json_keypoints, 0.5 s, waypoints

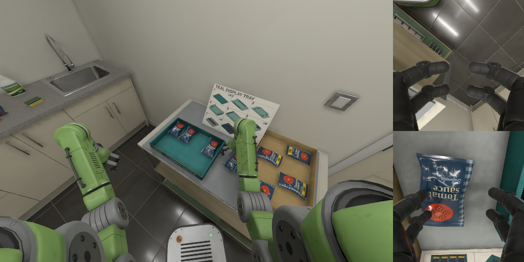R 478 -255 61, 0 1 -100, 63 78 1, 86, tips 18 -51 147, 18 51 147, -18 52 147, -18 -51 147. L 435 394 135, 0 0 -100, 0 100 0, 24, tips 19 20 131, 18 -20 131, -18 -20 131, -18 19 130. Base. Camera 110 -7 744, 65 -6 -76, -9 -100 0
{"right": {"points": [477.5, -255.9, 181.3, 444.4, -295.9, 60.8, 511.3, -213.5, 61.8], "thumb": [18.1, -51.2, 146.7], "index": [18.4, 50.9, 146.8], "middle": [-18.4, 51.5, 147.1], "ring": [-18.4, -51.4, 146.6]}, "left": {"points": [435.3, 393.8, 254.7, 435.2, 415.7, 134.7, 435.3, 371.9, 134.7], "thumb": [18.6, 19.9, 130.7], "index": [18.4, -19.8, 130.6], "middle": [-18.4, -19.9, 130.7], "ring": [-18.4, 19.3, 130.1]}, "base": [0.0, 0.0, 0.000]}

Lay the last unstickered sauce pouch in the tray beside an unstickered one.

{"right": {"points": [477.5, -259.1, 174.4, 444.6, -299.6, 54.1, 511.3, -217.4, 54.8], "index": [18.4, 51.1, 146.8], "middle": [-18.4, 51.8, 147.1], "ring": [-18.4, -51.3, 146.8]}, "left": {"points": [435.4, 394.0, 254.5, 435.2, 416.1, 134.6, 435.2, 372.2, 134.5], "index": [18.4, -20.1, 130.8], "middle": [-18.4, -19.8, 130.7], "ring": [-18.4, 19.5, 130.8]}, "base": [-0.1, 0.0, 0.000]}
